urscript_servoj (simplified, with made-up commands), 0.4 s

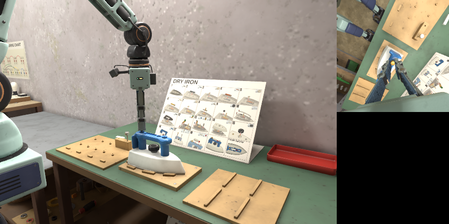R joints 2 15 -11 118 5 47 -154, 425 -84 989, 0 1 -100, 68 73 1, 13. Torso joints 369. Base. Camera -101 -629 1204, 75 62 -23, 63 -78 -2
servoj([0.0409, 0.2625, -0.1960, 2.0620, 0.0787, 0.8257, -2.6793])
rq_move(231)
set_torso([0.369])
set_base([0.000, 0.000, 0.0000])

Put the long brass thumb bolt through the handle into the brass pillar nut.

servoj([0.0194, 0.2688, -0.2188, 2.0647, 0.0886, 0.8169, -2.5380])
rq_move(255)
